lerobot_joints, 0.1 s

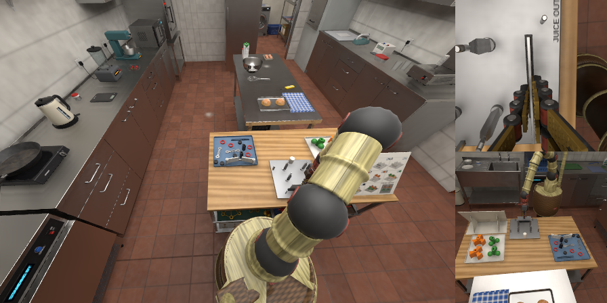R joints 66 18 37 98 0 27 -132, 238 -463 915, 0 0 -100, -91 41 0, 3. Torso joints 306. Base. Camera 43 153 1793, 57 -26 -78, -42 -91 0
{"j1.pos": 65.8, "j2.pos": 18.5, "j3.pos": 36.6, "j4.pos": 97.8, "j5.pos": -0.2, "j6.pos": 26.9, "j7.pos": -131.7, "grip.pos": 2, "t1.pos": 306.2, "forward.pos": 0.0, "left.pos": 0.0, "turn_left.pos": 0.0}

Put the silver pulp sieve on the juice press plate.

{"j1.pos": 65.3, "j2.pos": 18.2, "j3.pos": 36.8, "j4.pos": 98.1, "j5.pos": -1.9, "j6.pos": 26.0, "j7.pos": -129.6, "grip.pos": 0, "t1.pos": 306.2, "forward.pos": 0.1, "left.pos": 0.1, "turn_left.pos": 0.0}
